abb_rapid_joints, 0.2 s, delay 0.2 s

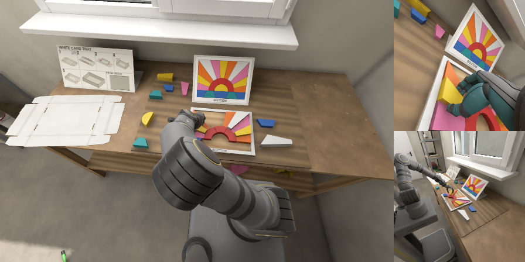R joints -92 40 -55 121 -7 21 80, 411 202 49, -1 1 -100, 90 -43 -1, 29, tips 12 17 105, 17 59 105, 3 58 105. Torso joints 475. Base. Camera 6 166 691, 51 5 -86, 10 -100 0
MoveAbsJ [-92.4,40.4,-55.1,121.0,-6.8,21.2,80.0], vmax, fine, tool0;
g_MoveTo 29.1;
Set_thumb [12.5,17.2,104.6];
Set_index [17.3,59.3,105.4];
Set_middle [2.9,58.3,104.7];
Set_torso [475.4];
Set_base [0.0,0.0,0.0];

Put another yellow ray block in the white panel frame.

g_MoveTo 37.6;
Set_thumb [12.6,12.1,104.7];
Set_index [17.4,64.6,105.5];
Set_middle [2.9,63.2,104.9];
